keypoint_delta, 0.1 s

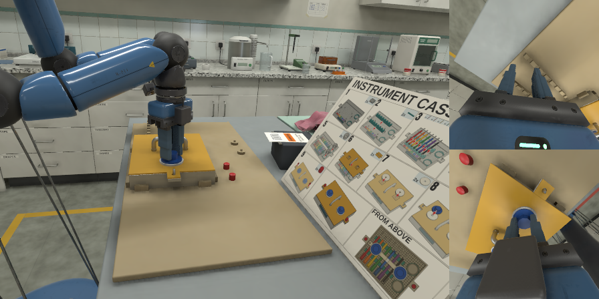R -109 278 653, 0 100 0, -57 0 -82, 27. L -195 286 1055, 0 100 0, 75 0 -66, 35. Base. Camera 355, 2 38 93, 100 -6 0

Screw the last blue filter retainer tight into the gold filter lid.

R500500499492500473509500531 L500500500 B500500500
